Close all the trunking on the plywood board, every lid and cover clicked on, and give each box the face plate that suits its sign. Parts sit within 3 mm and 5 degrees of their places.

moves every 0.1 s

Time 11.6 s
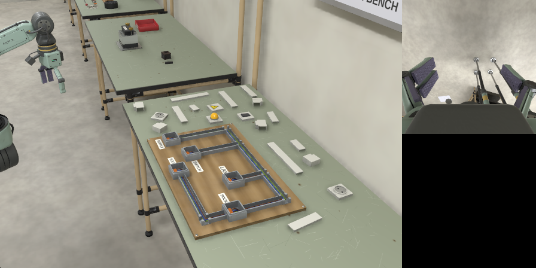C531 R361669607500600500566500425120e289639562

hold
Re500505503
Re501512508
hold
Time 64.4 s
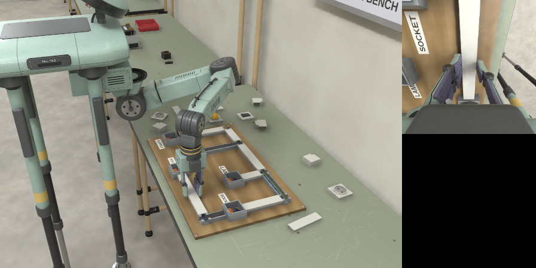C531 R492712506500600500406500466029e521648592

R501498499
hold
hold
R501498499500500500510
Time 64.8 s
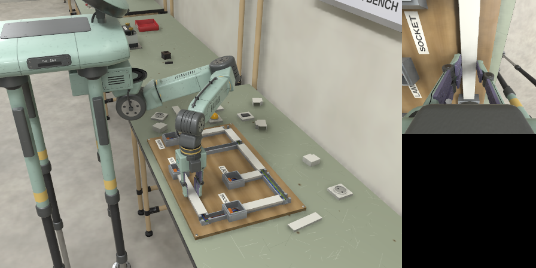C531 R492712506500600500406500466029e521647592

hold
R500499500
hold
R500499501
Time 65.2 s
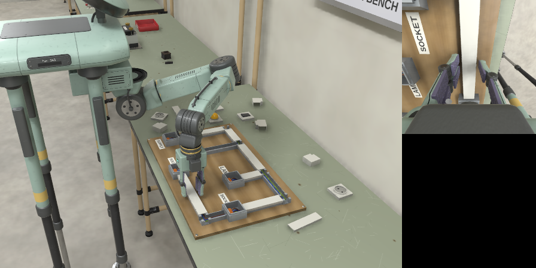C531 R492711506500600500406500466039e521647591

R502492502
R505486507
R515487524
R524492542500501500503
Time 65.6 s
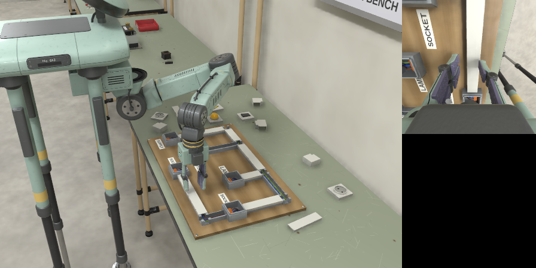C531 R495707510500600500406500466039e521646598

R527497552e490506559
R525500554e485507560
R522500555e481509559
R518500556e477511557
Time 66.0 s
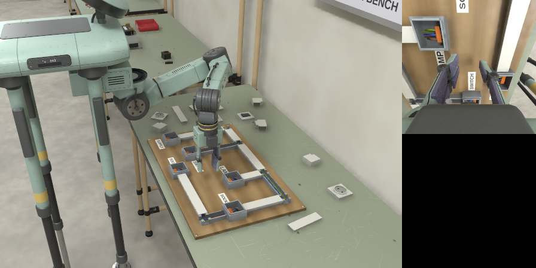C531 R506706534500600499406500466042e515649624

R515500559e471511558
R511500558e468513552
R507500558e463514551
R504501559e458514548
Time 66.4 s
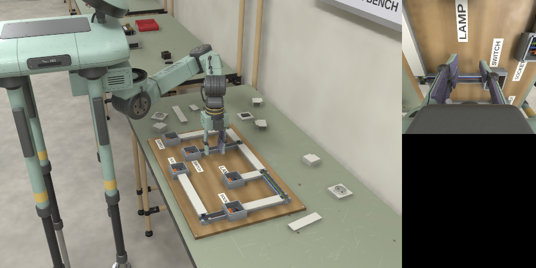C531 R512706560500600499406500466042e500656649

R501501559e454515544
R498500560e448513541
R494500559e439498536
R490500558e436499531
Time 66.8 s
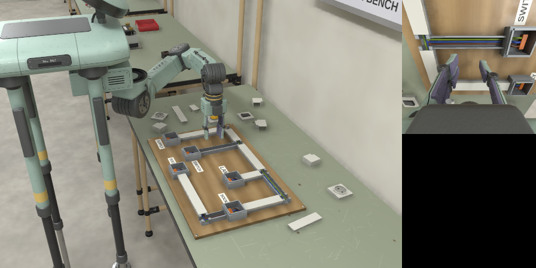C531 R511706586500600499406500466042e476660669

R486500558e431497525
R484500557e430500519
R480500556501501500500e428501513
R477500553e428497505
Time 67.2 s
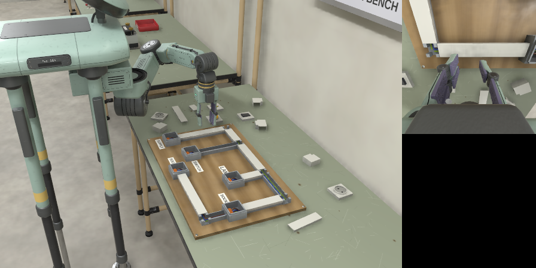C531 R504706611501600499406500467042e445661678

R474500552e428496498
R470500552e428497491
R467500550e429497485
R465501546e435496479
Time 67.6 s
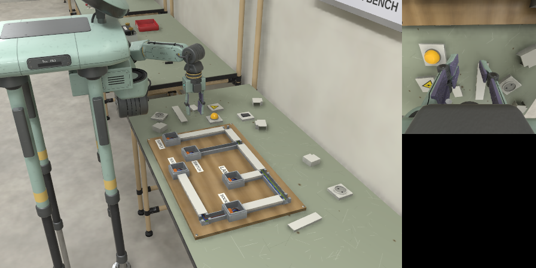C531 R491706634501600499406500467042e412660675

R463504542501500501500e441504478
R466507535e450506478
R477511523e466496481
R489512511e482494489
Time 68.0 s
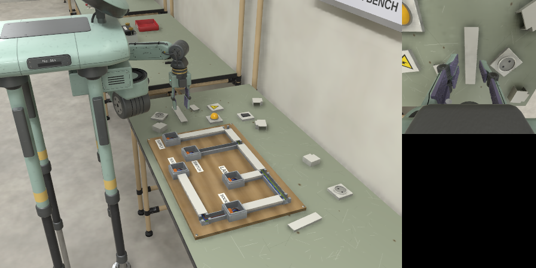C531 R478709649500600499406500467042e389661666

R496508504
hold
hold
hold
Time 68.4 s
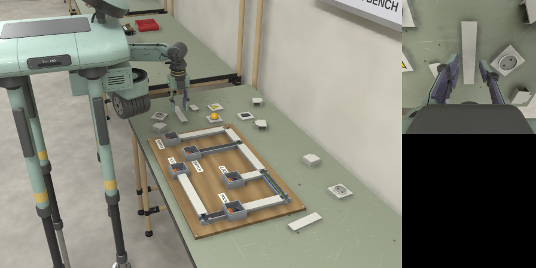C531 R476711650500600500405500467042e388661665

R501508499
R501515499
R500515500
R500511500500500500495
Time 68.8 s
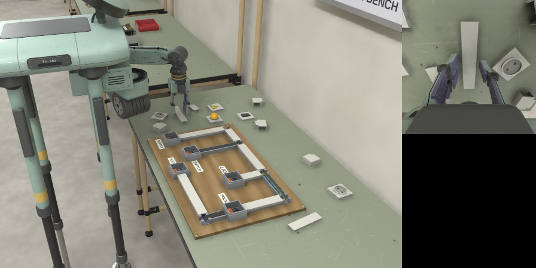C531 R477715650500600500405500467042e388663665

R500506500
R500503500500500500477
hold
hold
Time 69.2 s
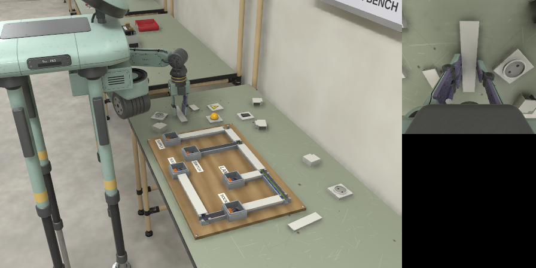C531 R477718650500600500406500467029e388664666

hold
hold
hold
R501498500
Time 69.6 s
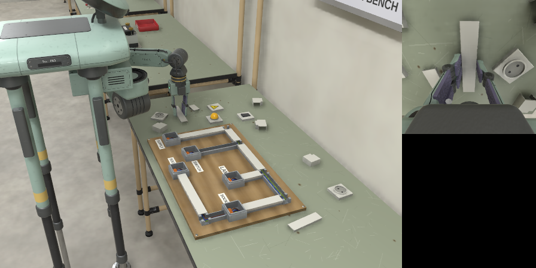C531 R477718650500600500406500467029e388664666

R502489498500499500500
R505480494500495500500e506486502
R517475481500486500500e521471507
R529474468500477500500e539460511
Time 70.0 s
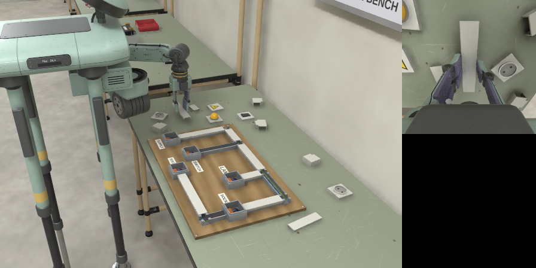C531 R480710646500600500409500458029e393657667

R536483457500470500500e551458512
R538494451499467499500e560471513
R537499448499466499500e568487515
R534500447499467499500e572496512
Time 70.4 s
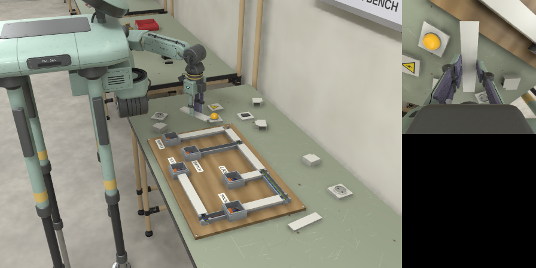C531 R494706629500600501434501425029e419644673

R531501446499468500500e575499507
R528501444499468500500e577502500
R526500443499468499500e576505493
R524500441500467499500e577505486
